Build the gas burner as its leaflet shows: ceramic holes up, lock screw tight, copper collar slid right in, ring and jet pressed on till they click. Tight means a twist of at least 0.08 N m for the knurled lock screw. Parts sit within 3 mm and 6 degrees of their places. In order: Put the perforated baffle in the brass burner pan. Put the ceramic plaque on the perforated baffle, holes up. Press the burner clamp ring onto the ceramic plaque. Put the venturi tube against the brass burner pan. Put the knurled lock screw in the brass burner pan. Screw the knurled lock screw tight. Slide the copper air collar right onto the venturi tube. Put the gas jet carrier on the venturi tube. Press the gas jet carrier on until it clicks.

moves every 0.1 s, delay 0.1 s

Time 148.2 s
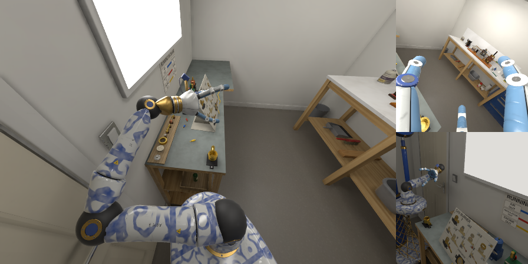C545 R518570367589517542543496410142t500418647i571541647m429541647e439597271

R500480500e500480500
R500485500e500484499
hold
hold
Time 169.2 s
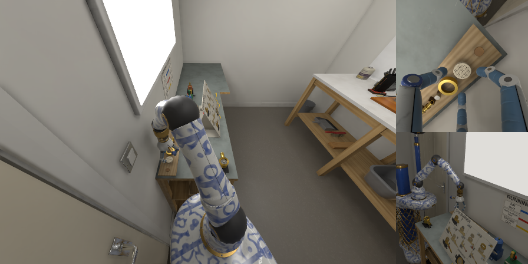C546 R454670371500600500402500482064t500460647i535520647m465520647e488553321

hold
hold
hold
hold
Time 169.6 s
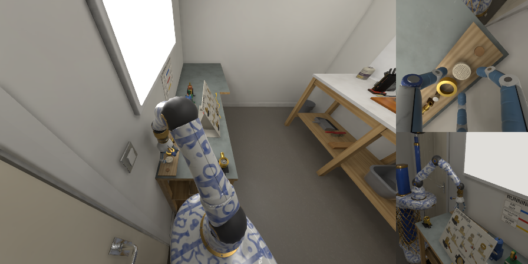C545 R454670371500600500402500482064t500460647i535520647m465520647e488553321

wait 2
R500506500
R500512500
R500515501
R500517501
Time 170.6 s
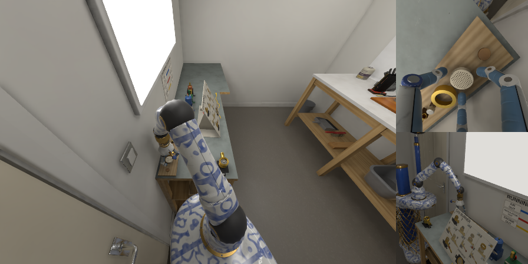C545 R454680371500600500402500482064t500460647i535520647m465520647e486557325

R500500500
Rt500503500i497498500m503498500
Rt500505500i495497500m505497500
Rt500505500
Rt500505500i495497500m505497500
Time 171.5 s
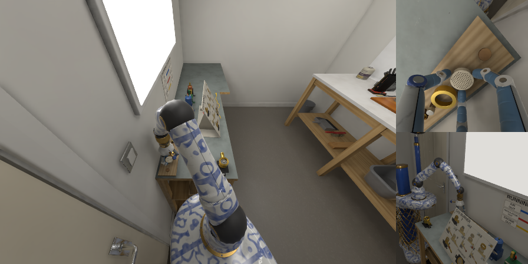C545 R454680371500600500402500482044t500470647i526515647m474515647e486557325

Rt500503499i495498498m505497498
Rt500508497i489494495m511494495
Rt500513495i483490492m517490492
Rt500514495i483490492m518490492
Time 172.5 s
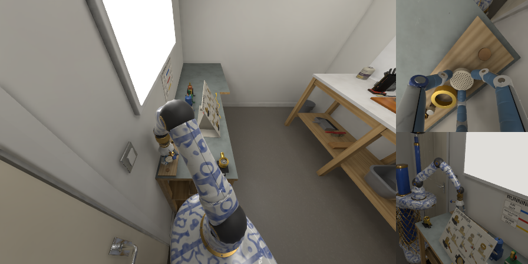C546 R454678371500600500402500482041t500471646i525514646m475514647e487556324

R513477498500501500500
R524478497500505500500
R534482496499508500500
R543485496499510500500
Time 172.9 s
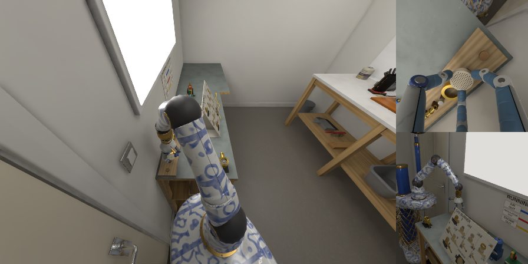C545 R462669370499600500401499487041t500471646i525514646m475514647e494548319

R547487495500510500500
R548489495500510500500
R549490495499510500500
R548490495499510499500
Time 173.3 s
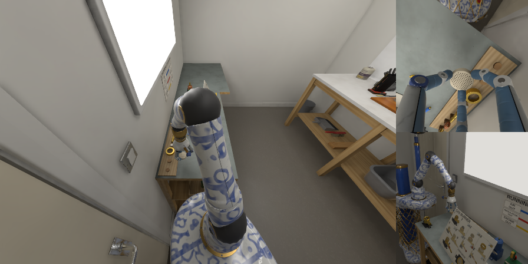C545 R483664368499600501400499503041t500471646i525514646m475514647e505542314

R548491495500511499500
R549492495500512500500
R550493495499513500500
R550494495499514500500
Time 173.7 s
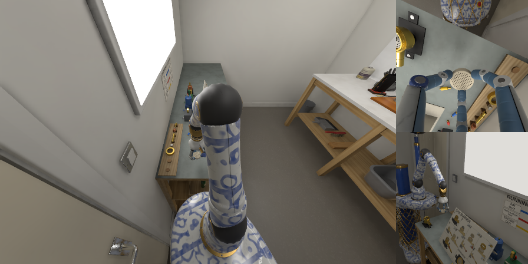C545 R508659365498600500403498523041t500471646i525514646m475514647e514538308

R549495495499515500500
R548496495500514499500
R548496495500514499500
R542498496499513499500
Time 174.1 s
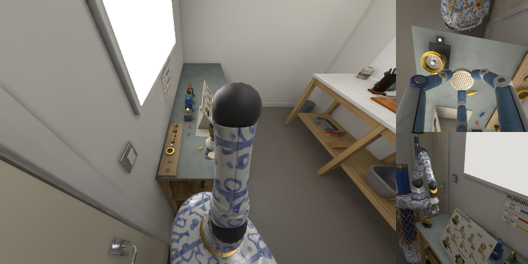C545 R529657362498600501410498544041t500471646i525514646m475514647e521536306

R534500497499511500500
R521503498500506500500
R511505499500502499500
R504504500
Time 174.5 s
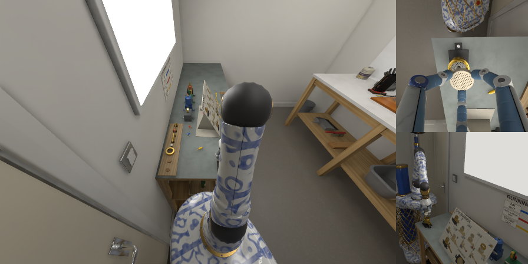C545 R540659361498600500415498553041t500471646i525514646m475514647e524537307

R501502500
hold
hold
hold
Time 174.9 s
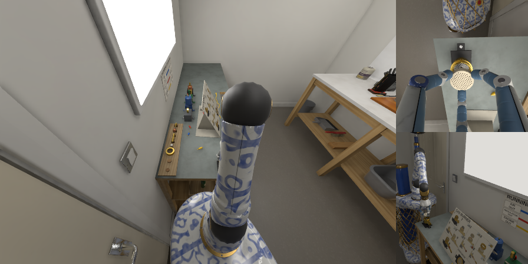C545 R540659361498600500415499553041t500471646i525514646m475514647e524537308

hold
R500499500
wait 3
R500504500
R500508500500500499500
R500510500
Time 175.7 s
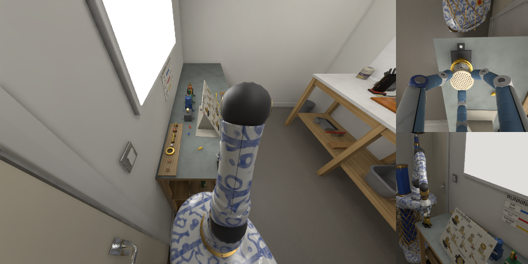C545 R540660361499600500415499553041t500471646i525514646m475514647e523538309

R500511500500500499500
R500510500i483492493m517491492
R500508500
R500506500
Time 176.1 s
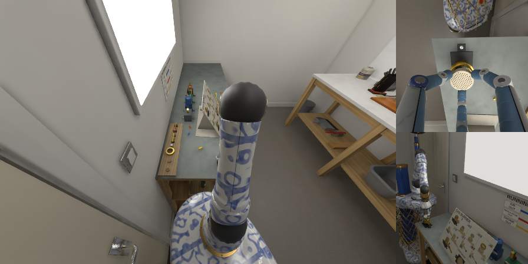C546 R540665361500600500415500553041t500471646i525514646m475514646e523539312

R500505500e496503506
R500504500e496502504
hold
hold
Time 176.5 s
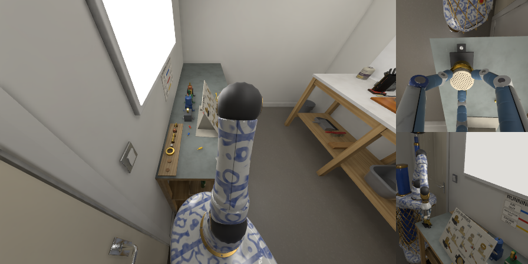C546 R540667361500600500415500553041t500472646i524514646m475514646e523540314

R500499500
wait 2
Rt500509497i487493495m513494495
Rt500503499i496498499m505498499
Rt500499500i501500500m499500500
Rt500499500i501501500m499500500
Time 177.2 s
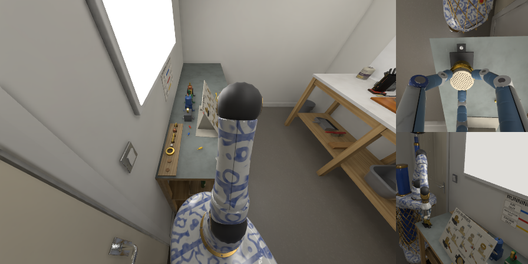C545 R540667361500600500415500553044t500470646i526515647m474515647e522540314

Rt500498500i501501500m499501500
Rt500498500i501501500m498501500
Rt500496500i503502500m497502500
Rt500497500
hold
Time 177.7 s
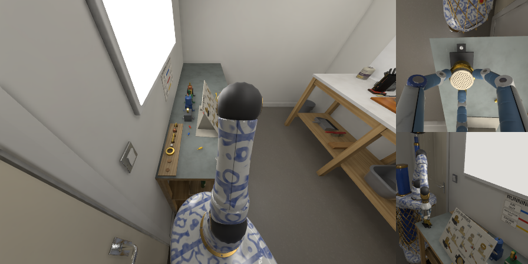C545 R540667361500600500415500553051t500466646i529517647m471517647e522540314

Rt500499500m499501500
Ri501500500
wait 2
R499494500t500497500i503502500m497502500
R496487501501499499500i502501500m498501500
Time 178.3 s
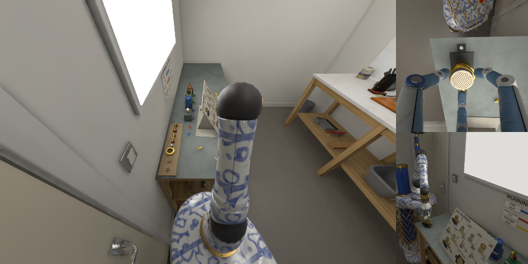C546 R540666361500600500415500553054t500465647i530517647m470518647e522540313

R484485504503496499500t500493500i507504500m493504500
R470486508506492499500t500491500i508505500m492505500
R458493512509489500500
R451499514511486500500
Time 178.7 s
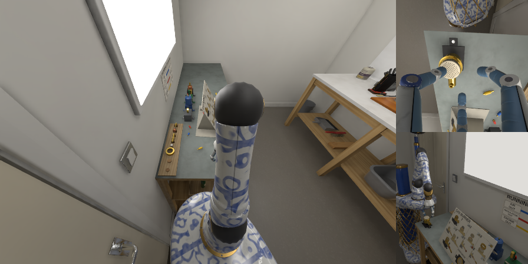C545 R528661365501600509410497543072t500456647i538522647m462522647e519537307

R448502515510485500500
R447503516507486501500
R448503516504486502500
R448504516503486502500
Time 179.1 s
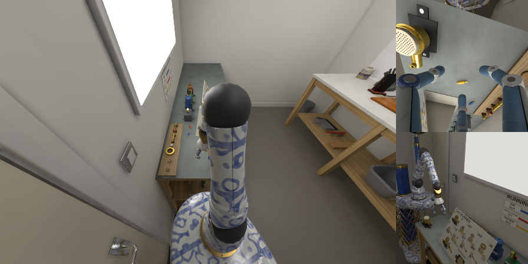C545 R502662373496598520402493519075t500454647i539523647m461523647e512538308

R448505516502488501500
R448505516501490501500
R447506516498490501500
R448506516495491499500
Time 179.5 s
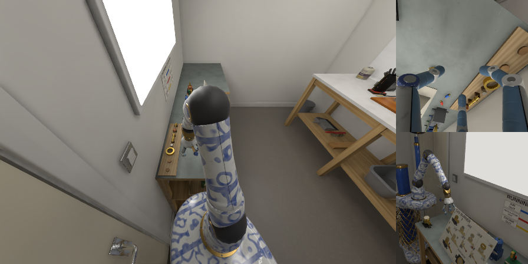C545 R482664380493598519400492505075t500454647i539523647m461523647e503543315

R448507517492491497500
R448507517489491496500
R455509515491492496500
R464512512494494497500
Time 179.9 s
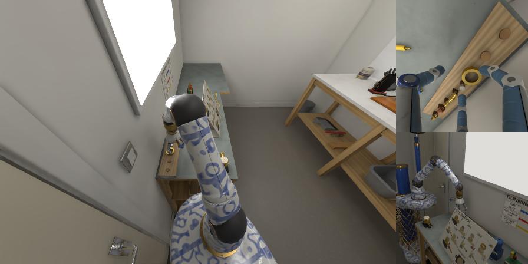C546 R458668387499600502400499491075t500454647i539523647m461523647e491556326

R477513507497496498500
R491512503
R498507501500500501500
hold
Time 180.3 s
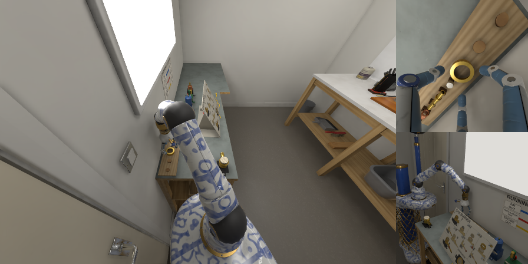C545 R453672389500600500401500489075t500454647i539523647m461523647e486563331

hold
hold
hold
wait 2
R500505500
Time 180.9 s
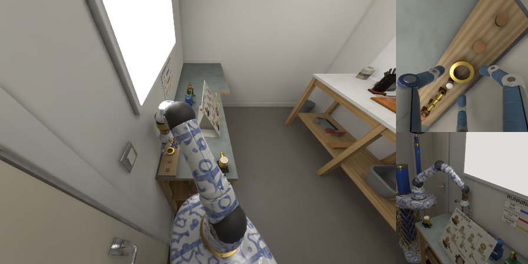C545 R453673389499600500401500489075t500454647i539523647m461523647e486562331

R500512500
R500516500
R500517500
R500515500e493508502
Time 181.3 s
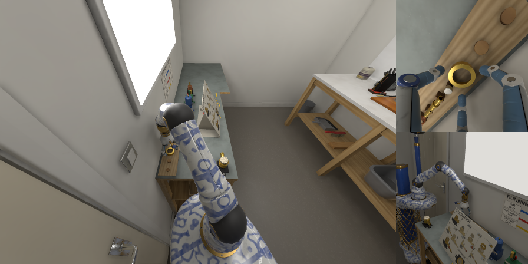C545 R453679389500600500401500489075t500454647i539523647m461523647e485566333

R500511500e494506501
R500505499
hold
hold
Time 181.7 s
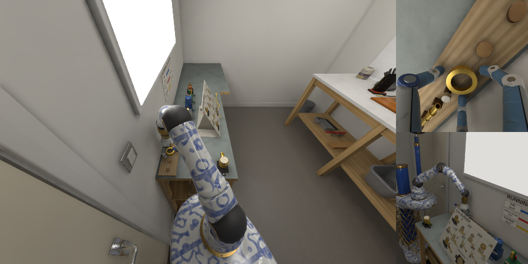C545 R453682388500600500401500489075t500454647i539523647m461523647e484567333

R500500500t500503500i498498500m502498500
Rt500505500i496497500m504497500
Rt500505500i496497500m504497500
Rt500505500i495497500m505497500
Rt500505500i495497500m505497500
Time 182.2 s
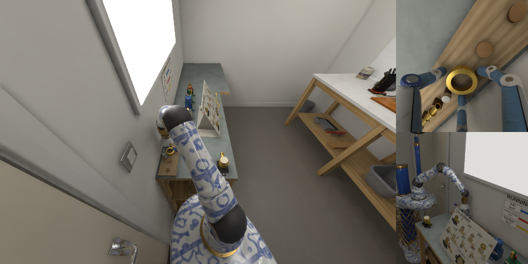C545 R453682388500600500401500489065t500460647i535520647m465520647e484567333

Rt500505500i495497500m505497500
Rt500505500i495497500m505497500
Rt500505500i495497500m505497500
Rt500505499i492496498m508496498
Rt500518494i477487490m523487490
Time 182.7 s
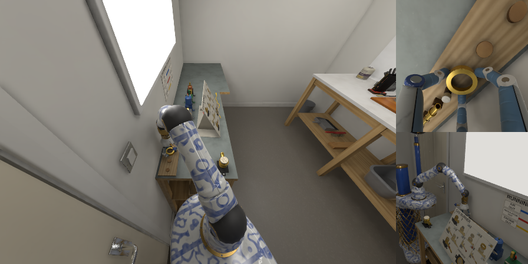C545 R453682388500600500401500489055t500465647i531518647m469518647e484567333

Rt500530487i464479479m537479479
Rt500533484i460477474m540477474
hold
hold
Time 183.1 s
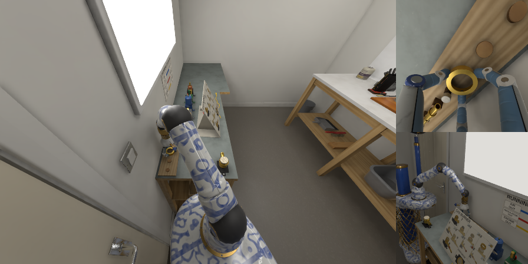C545 R453682388500600500401500489051t500467646i530517646m471517646e484567333

R500494500t500531486
R501487500
R507480498500501499500
R515475495500503499500
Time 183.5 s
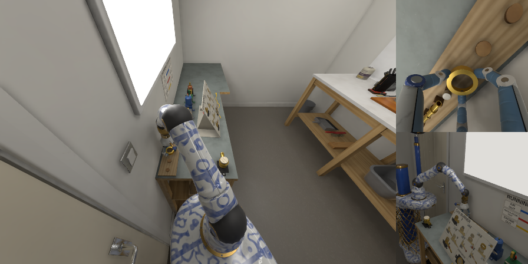C546 R454678388500600500401500490051t500467646i529517646m471517646e485564331

R526476492500508500500
R537480489500513500500
R544484487500515500500
R548486485499515500500
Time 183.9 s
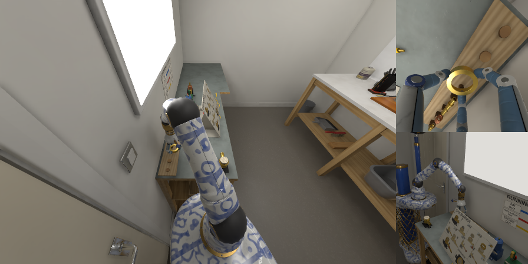C545 R470668383500600501400500507051t500467646i529517646m471517646e493553325

R549487485499515500500
R549487485499515500500
R550488485499516500500
R550490485500517500500
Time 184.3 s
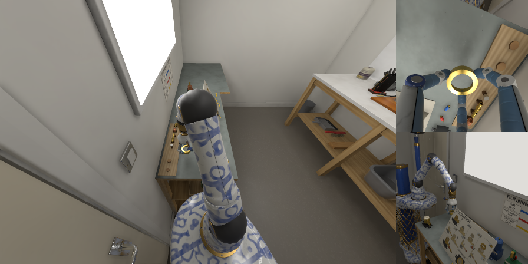C545 R491663376499600501405499530051t500467646i529517646m471517646e504544317

R550491485500518500500
R549492485499519499500
R548493485499520499500
R548494485499520500500
